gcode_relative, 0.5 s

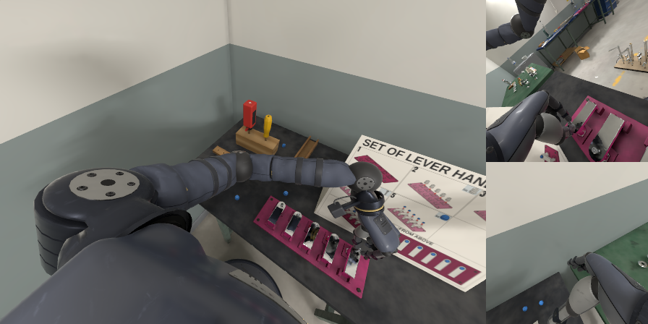R 617 -614 1127, 38 57 -73, 70 -69 -17, 96, tips 15 -12 123, 21 106 124, 4 106 125, -13 107 122, -28 104 102. L 369 -176 957, -7 -10 -99, 40 91 -12, 0, tips 15 -37 124, 16 -58 126, 7 -43 72, -10 -40 64, -21 -39 58. Base. Head 35 52. Camera 112 42 1458, 50 35 -79, 57 -82 0

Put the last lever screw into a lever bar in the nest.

T2 G91 G1 X-0.2 Y0.0 Z-11.4
